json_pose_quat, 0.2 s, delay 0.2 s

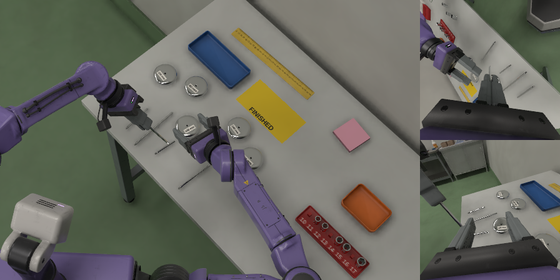R 528 -269 982, 70 53 -48, 60 -80 -1, 68. L 510 -154 1028, -16 -57 -80, 23 77 -60, 5. Camera -253 -291 2643, 41 -2 -91, 4 -100 4
{"right": {"position": [0.528, -0.269, 0.982], "rotation": [0.164, -0.818, -0.268, -0.481], "gripper": 0.068}, "left": {"position": [0.510, -0.154, 1.028], "rotation": [0.040, -0.136, -0.940, 0.311], "gripper": 0.005}}

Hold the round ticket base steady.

{"right": {"position": [0.546, -0.265, 0.963], "rotation": [0.106, -0.845, -0.170, -0.496]}, "left": {"position": [0.517, -0.131, 1.037], "rotation": [0.024, -0.141, -0.970, 0.198], "gripper": 0.000}}
